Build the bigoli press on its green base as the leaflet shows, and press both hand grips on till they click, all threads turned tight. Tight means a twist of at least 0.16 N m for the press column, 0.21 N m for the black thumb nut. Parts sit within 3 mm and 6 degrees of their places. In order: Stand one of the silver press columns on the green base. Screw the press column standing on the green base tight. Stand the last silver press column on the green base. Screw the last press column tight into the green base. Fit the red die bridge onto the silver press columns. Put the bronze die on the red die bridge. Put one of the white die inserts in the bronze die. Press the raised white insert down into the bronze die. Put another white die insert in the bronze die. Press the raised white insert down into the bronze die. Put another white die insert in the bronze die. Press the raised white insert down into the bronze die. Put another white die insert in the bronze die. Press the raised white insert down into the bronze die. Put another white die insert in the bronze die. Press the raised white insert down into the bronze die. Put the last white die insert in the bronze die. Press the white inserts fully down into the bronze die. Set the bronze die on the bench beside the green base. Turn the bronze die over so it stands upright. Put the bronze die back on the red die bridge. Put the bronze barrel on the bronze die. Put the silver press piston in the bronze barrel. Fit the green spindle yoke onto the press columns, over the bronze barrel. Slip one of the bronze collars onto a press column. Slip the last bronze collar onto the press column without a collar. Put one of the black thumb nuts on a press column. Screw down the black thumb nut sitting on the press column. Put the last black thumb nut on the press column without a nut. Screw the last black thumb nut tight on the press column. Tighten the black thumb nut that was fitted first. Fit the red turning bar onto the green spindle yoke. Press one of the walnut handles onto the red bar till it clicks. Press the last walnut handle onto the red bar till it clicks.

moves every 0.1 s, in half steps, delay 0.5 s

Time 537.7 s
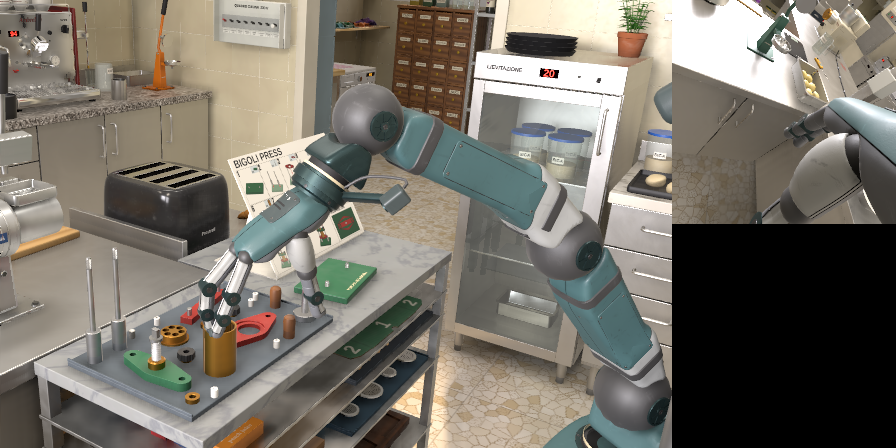C519 R486588420500600501410500457096t515488623i521606624m504606625e581580468

hold
R500498500
R500490500e500490500
R500480500e501476501
R501470501e501466501
R501462501e500464500
R500452500e493466496
R500448500e489468494
R500454500e494464497
R500460500e500460500
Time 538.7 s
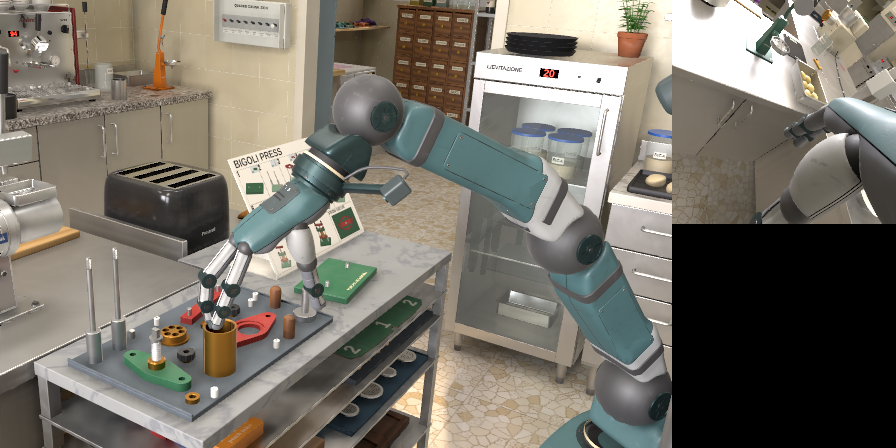C519 R486584420500600501410500457096t515488623i521606624m504606625e580578468

R500460500e500458500
R500458500e500458500
R500458500e500460500
R500460500e501458501
R500458500e501458501
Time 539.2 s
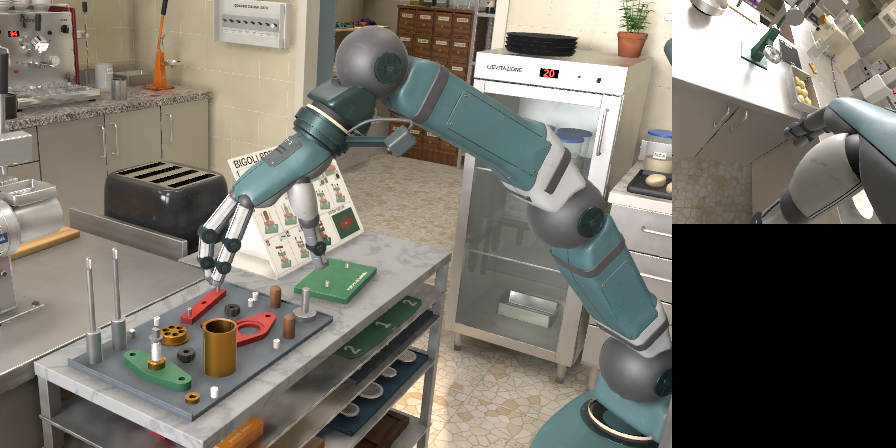C519 R486572420500600501410500457096t515488623i521606624m504606625e579569467

R501456501e500458500
R501460501e501458501
R500460500e500460500
R500458500e499460499
R500458500e500460500
